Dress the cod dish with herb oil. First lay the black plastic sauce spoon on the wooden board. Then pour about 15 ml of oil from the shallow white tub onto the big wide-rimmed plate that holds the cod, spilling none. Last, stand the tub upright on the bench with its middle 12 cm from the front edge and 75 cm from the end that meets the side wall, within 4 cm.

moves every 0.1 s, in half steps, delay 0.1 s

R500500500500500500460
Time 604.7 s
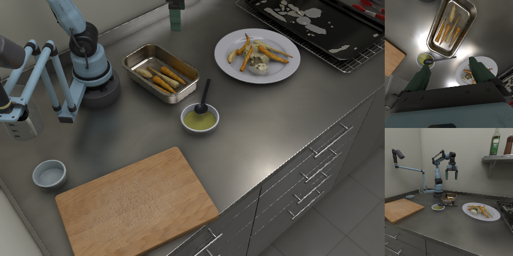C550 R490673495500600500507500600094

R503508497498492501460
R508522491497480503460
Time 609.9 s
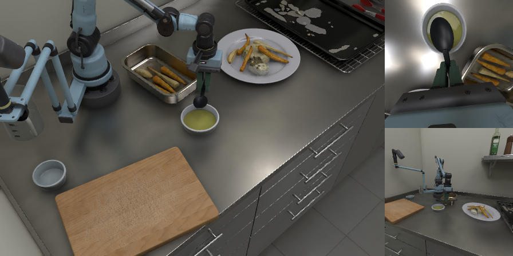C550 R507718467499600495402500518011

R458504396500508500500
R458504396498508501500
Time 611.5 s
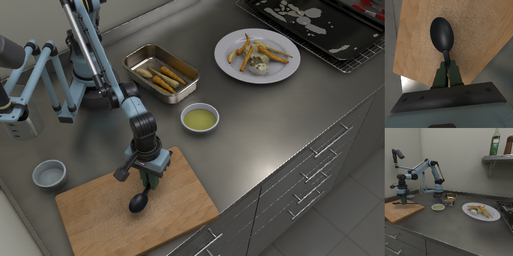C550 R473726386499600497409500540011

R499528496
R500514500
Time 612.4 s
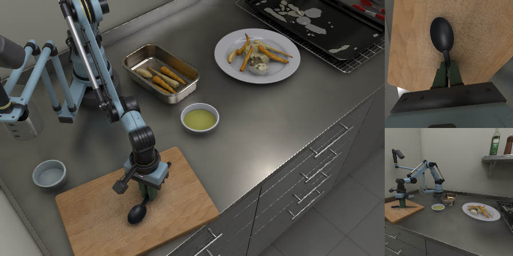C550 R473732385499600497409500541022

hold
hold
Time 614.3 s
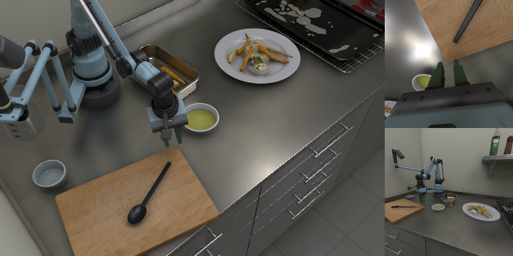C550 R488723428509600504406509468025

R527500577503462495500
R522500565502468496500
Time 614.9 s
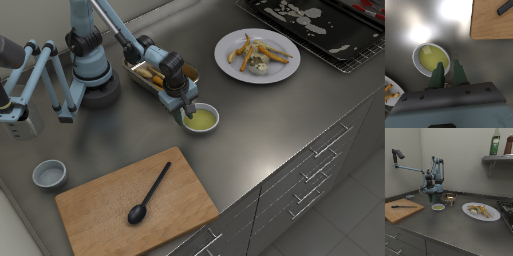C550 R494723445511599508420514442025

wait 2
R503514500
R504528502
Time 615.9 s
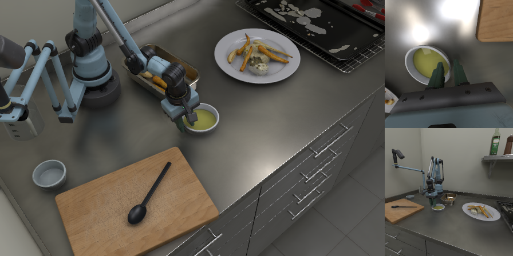C550 R495733445511599508420514442025

R500500500
R500500500500500500475
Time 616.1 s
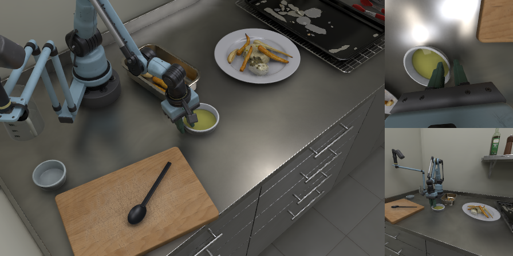C550 R495733445511599508420514442025

hold
hold
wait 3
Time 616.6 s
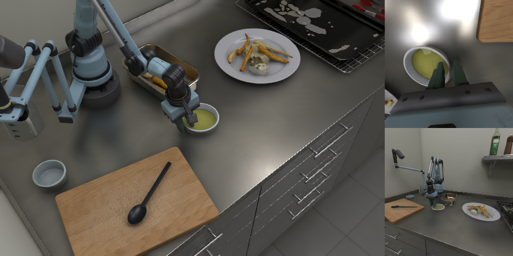C550 R495733445511599508420514442010

hold
hold
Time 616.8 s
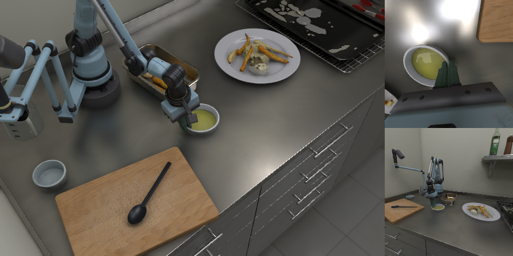C550 R495733445511599508420514442004

hold
hold
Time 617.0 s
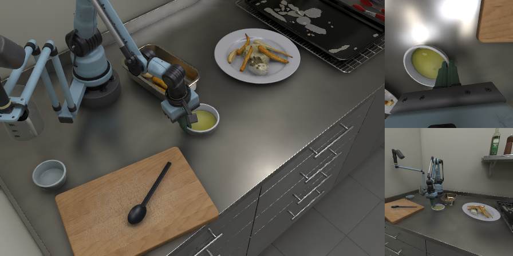C550 R495733445511599508420514442004

hold
hold
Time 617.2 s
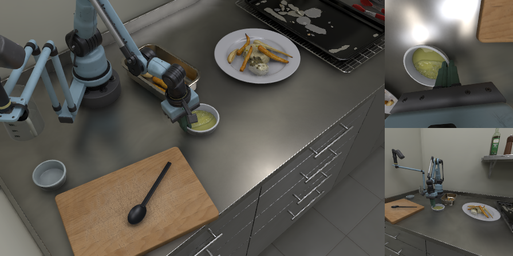C550 R495733445511599508420514442004

hold
hold
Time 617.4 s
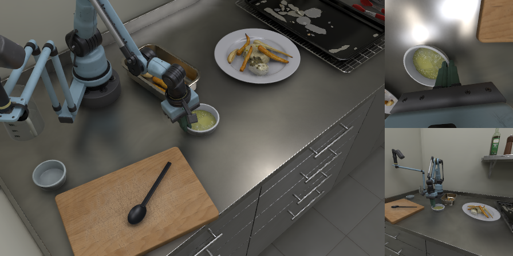C550 R495733445511599508420514442004

hold
hold
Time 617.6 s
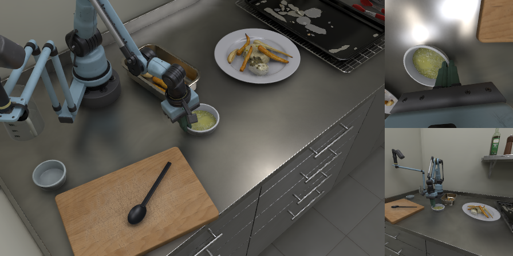C550 R495733445511599508420514442004

hold
hold
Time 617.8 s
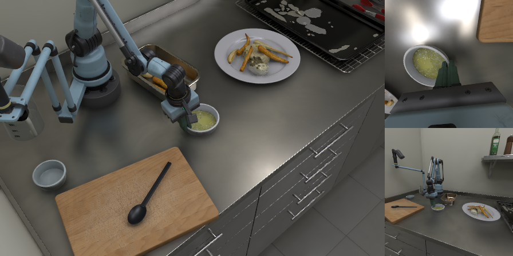C550 R495733445511599508420514442004

hold
hold
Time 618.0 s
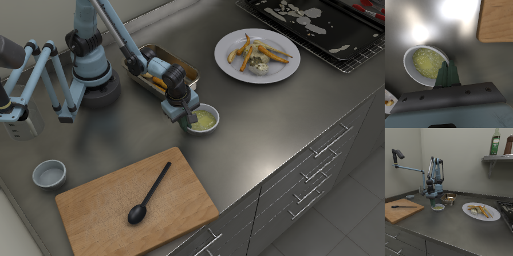C550 R495733445511599508420514442004

hold
hold
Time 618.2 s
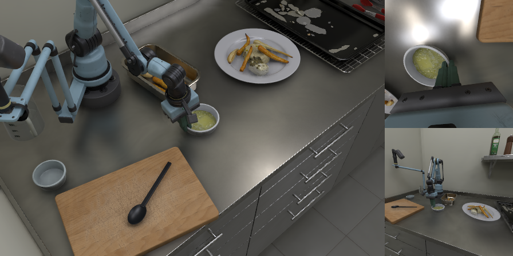C550 R495733445511599508420514442004

hold
hold
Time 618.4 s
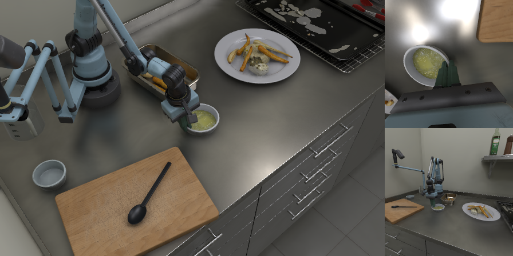C550 R495733445511599508420514442004

hold
R500490500
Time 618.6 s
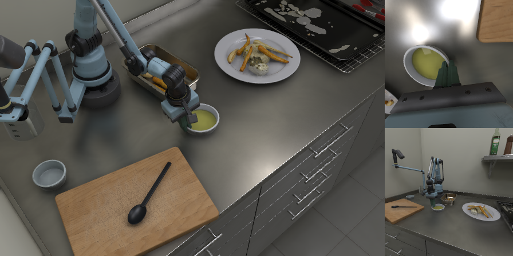C550 R495733445511599508420514442004

R500478500
R501464502
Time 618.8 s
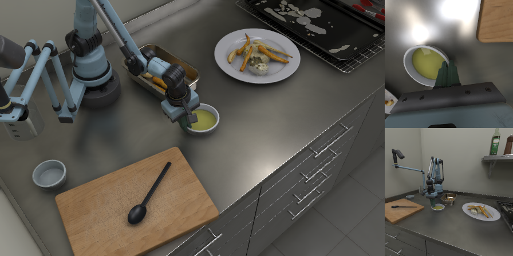C550 R495732445511599508420514442004

R504452505
R514444517
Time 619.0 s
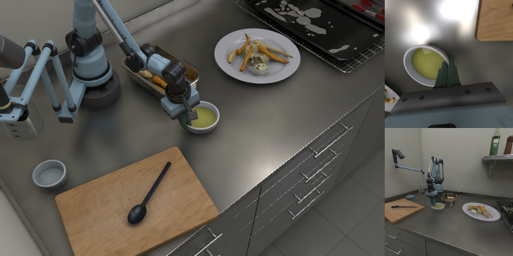C550 R495728445511599508420513442004

R525442532
R539458551500500500500
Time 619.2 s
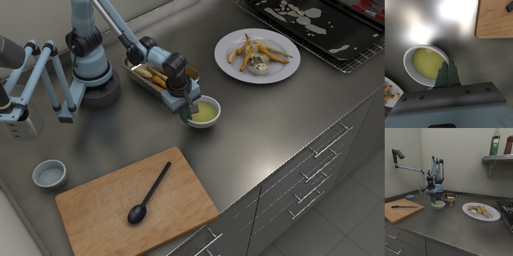C550 R497722448511599508420513442004

R552476566498500501500
R558488574
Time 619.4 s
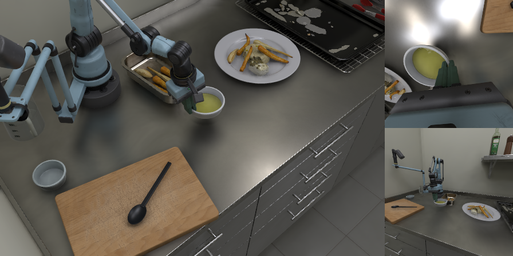C550 R501718453510599508420513442004

R558492577498500501500
R557494575500500503500
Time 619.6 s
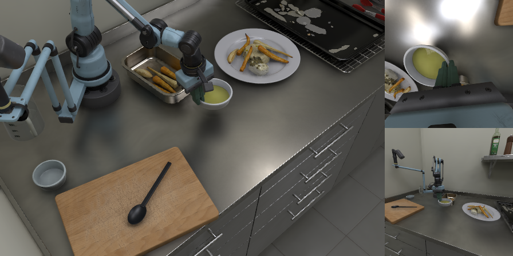C550 R508717461510599507420512442004

R558494577500500503500
R558494574
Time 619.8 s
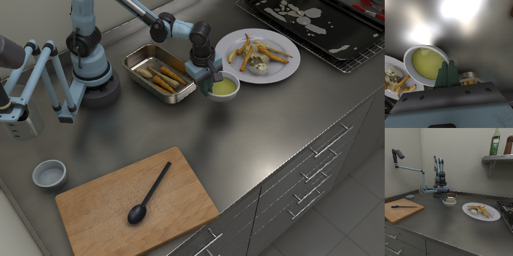C550 R514716469508599506419510442004

R554494569498500501500
R549492563497500505500
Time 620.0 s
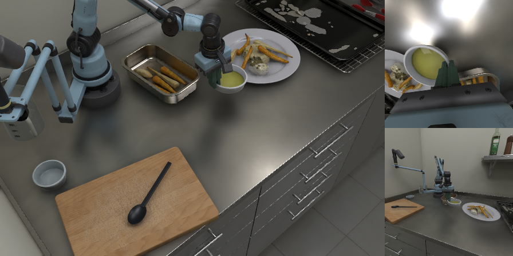C550 R520716477507600506419509442004

R543492556494500508500
R540490550491500511500
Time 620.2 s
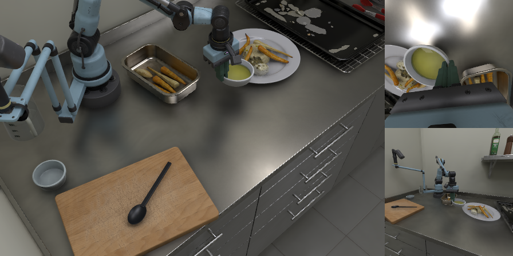C550 R525715483505600504419506441004

R537488550490500513500
R539488548489500515500
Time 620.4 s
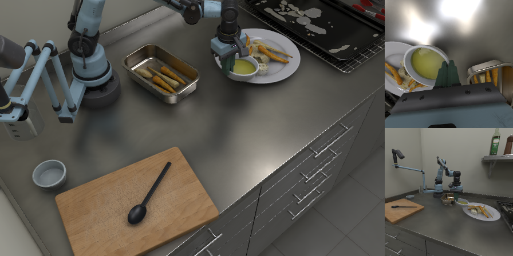C550 R529714488500600500419500441004

R538490547489500515500
R535490544490500513500
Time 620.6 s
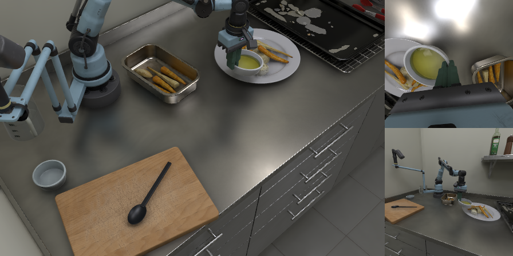C550 R533713493494600496419493442004

R528490536494500511500
R521494527495500507500
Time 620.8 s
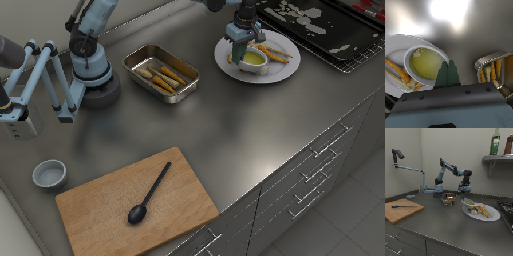C550 R536712498489599492420487442004

R513496518497500505500
R508498509
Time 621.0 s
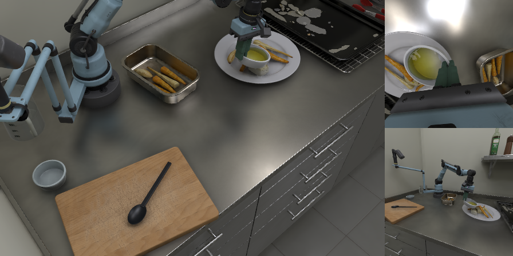C550 R538711500487599491420484442004

hold
hold
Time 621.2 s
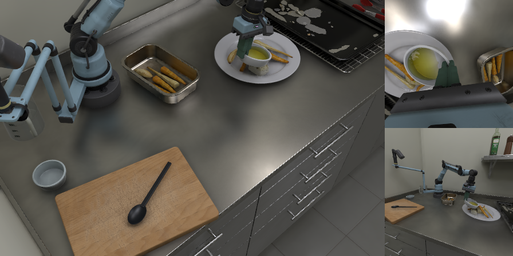C550 R539711501486599490420483442004

hold
hold
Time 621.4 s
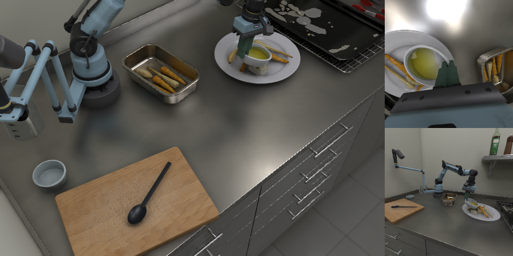C550 R539711501486599490420483442004

hold
hold
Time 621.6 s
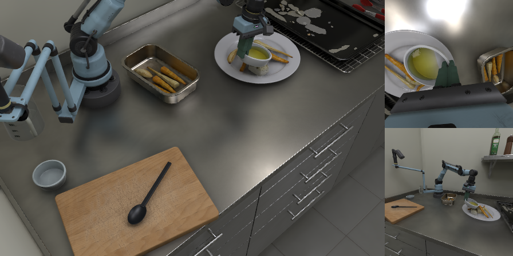C550 R539711501486599490420483442004

hold
hold
